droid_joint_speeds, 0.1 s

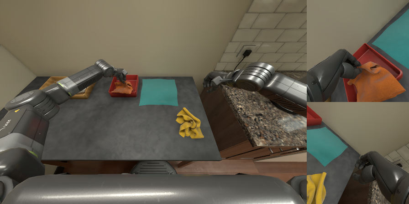R joints 67 74 -65 125 54 -63 48, 456 -288 203, 14 2 -99, 98 13 14, 22, tips 15 29 124, 21 65 125, 4 65 125, -13 65 122, -28 67 109. L joints 70 38 -76 73 56 -48 29, 642 216 86, 7 -2 -100, -98 21 -7, 0, tips 14 -40 124, 21 -52 126, 2 -49 126, -13 -47 121, -28 -49 109. Torso joints 369. Base. Head 0 53. Camera 68 -1 593, 60 0 -80, 0 -100 0

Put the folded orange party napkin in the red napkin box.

[0.00, 0.00, 0.00, 0.00, 0.00, 0.00, 0.00, 0.77, 0.000, 0.000, 0.000, 0.000, 0.000, 0.000, 0.000, 0.000, 0.000, 0.000, 0.000, 0.000, 0.000, 0.000, 0.000, -0.04, -0.19, 0.01, -0.38, 0.01, 0.21, -0.17, 1.00, 0.000, 0.000, 0.000, 0.000, 0.000, 0.000, 0.000, 0.000, 0.000, 0.000, 0.000, 0.000, 0.000, 0.000, 0.000, 0.000, 0.000, 0.000, 0.00, 0.00, 0.00]
